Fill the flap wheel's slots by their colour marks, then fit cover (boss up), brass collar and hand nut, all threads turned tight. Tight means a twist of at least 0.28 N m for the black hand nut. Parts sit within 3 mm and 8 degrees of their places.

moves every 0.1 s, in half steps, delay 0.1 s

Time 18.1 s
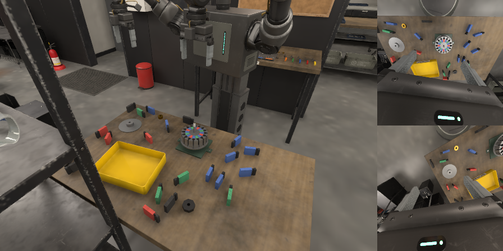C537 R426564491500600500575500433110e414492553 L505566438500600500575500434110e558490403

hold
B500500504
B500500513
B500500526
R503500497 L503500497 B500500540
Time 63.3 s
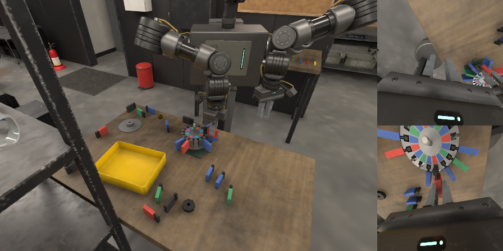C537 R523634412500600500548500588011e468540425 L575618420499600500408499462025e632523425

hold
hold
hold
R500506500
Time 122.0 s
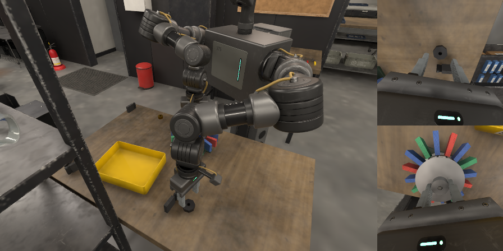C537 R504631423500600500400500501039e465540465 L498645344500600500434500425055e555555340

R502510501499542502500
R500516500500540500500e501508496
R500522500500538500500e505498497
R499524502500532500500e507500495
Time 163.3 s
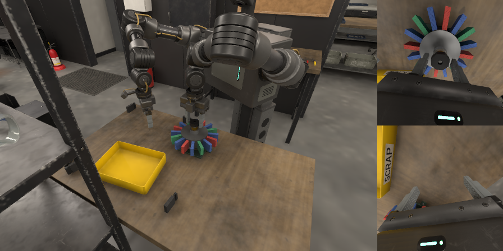C537 R449640446500600500465500594110e436545500 L504629423500600500590500456054e525531372

L500500500500386500500
L500500500500386500500e500500500
L500500500500388500500
L500500500500388500500
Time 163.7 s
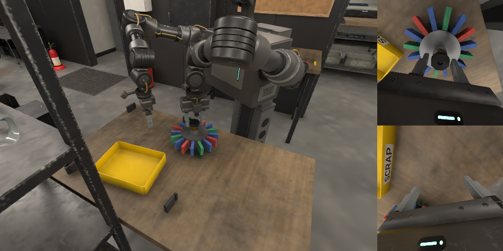C537 R449640446500600500465500594110e436545500 L504629423500600500594500533054e525532372

L502500501500386500500e501500498
L500500500500388500500
L500500500500386500500
L500500500500386500500
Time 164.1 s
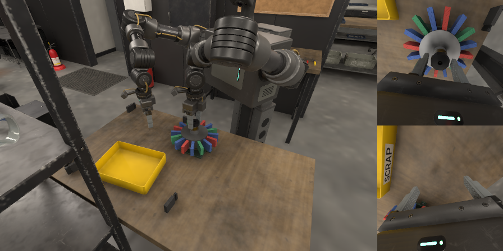C537 R449640446500600500465500594110e436545501 L504630423500600500544500590054e525532372

L500500500500386500500e500498500
L500500500500386500500
L500500500500388500500
L502500501500386500500
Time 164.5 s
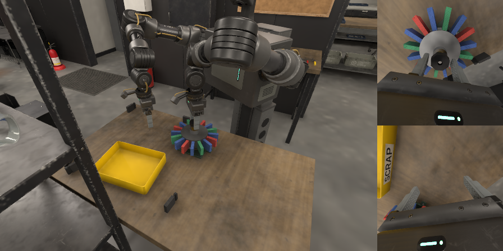C537 R449640446500600500465500594110e436545501 L504630423500600500467500595054e525533371

L502500501500390500500e500498503
L500500500500408500500
L500500500500430500460
L500498500500458500460
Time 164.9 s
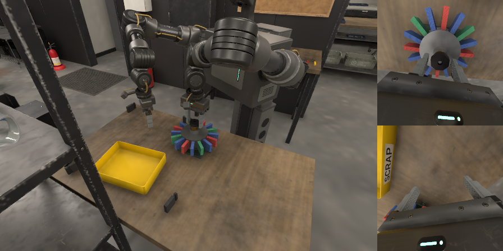C537 R449640446500600500465500594110e436545501 L504630423500600500415500552054e525533371

L500500500500480500460
L500500500500494500490
L500500500500498500490
L500500500500500500490
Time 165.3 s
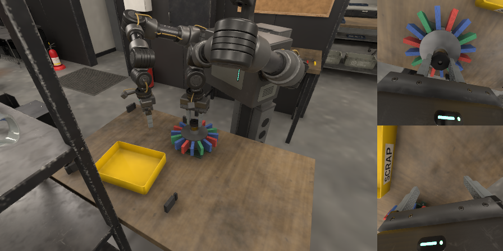C537 R449640446500600500465500594110e436545501 L504630423500600500408500539040e525533371

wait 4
L500500500500528500500
L500500500500558500500
L500500500500586500500e499496504
L500500500500604500500
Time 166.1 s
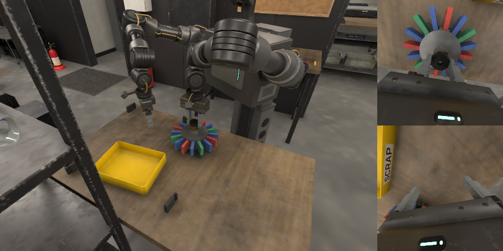C537 R449640446500600500465500594110e436545501 L504630423500600500417500555040e525534371

L500500500500612500500
L500500500500616500500
L500500500500618500500e501492506
L500500500500618500500
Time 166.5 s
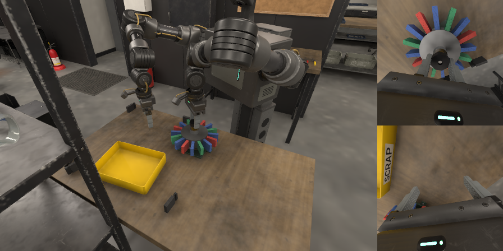C537 R449640446500600500465500594110e436545500 L504630423500600500476500597040e525533371

L500500500500618500500
L500500500500616500500
L500500500500616500500
L500500500500616500500e500496503
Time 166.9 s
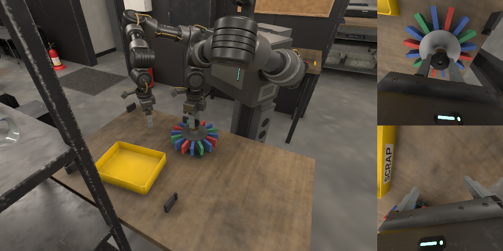C537 R449640446500600500465500594110e436545500 L504630423500600500555500584040e525533372

L500500500500616500500
L500500500500616500500
L500500500500604500500
L500500500500590500500
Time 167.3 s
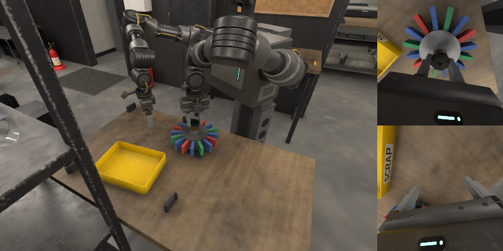C537 R449640446500600500465500594110e436545500 L504630422501600500598500519040e525532372

L500500500500574500500e502494501
L500500500500562500500
L500500500500550500500
L500500500500540500500
